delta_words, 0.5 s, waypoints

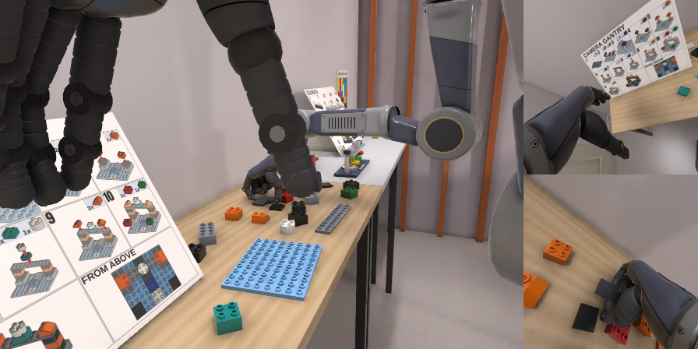R -12 301 834, 0 100 0, -86 0 51, 16, tips 17 25 106, 17 67 107, 6 44 72, -10 40 63, -21 39 57. L -43 37 153, 0 100 0, 98 0 -20, 96, tips 15 12 123, 21 -106 124, 4 -106 125, -13 -107 122, -28 -104 102. Base. Camera 296, -1 26 97, 100 5 0

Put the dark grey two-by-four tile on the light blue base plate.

R left 1 up 48 near 26 ccw 8 close 15t500507498i501492498m500500495r500500495l500501496 L right 0 B500500500
